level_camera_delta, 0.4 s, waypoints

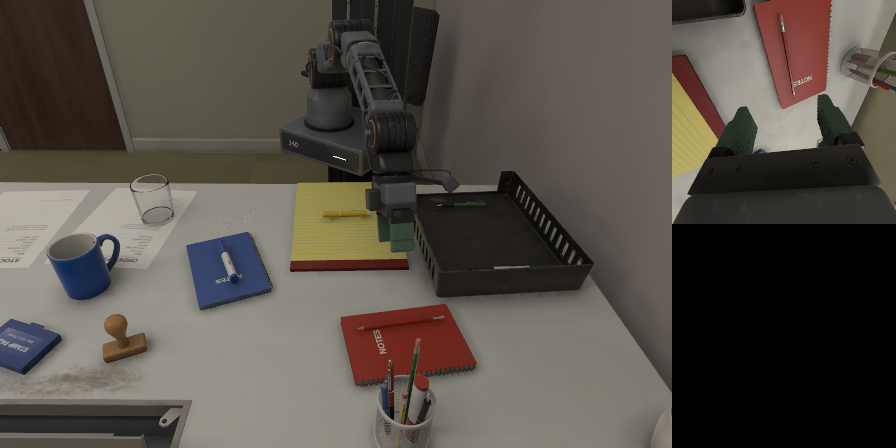R 108 476 635, 6 91 -41, 15 -42 -90, 75. Camera 629, 0 57 82, 100 0 0

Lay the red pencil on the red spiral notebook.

R500500500500500500519
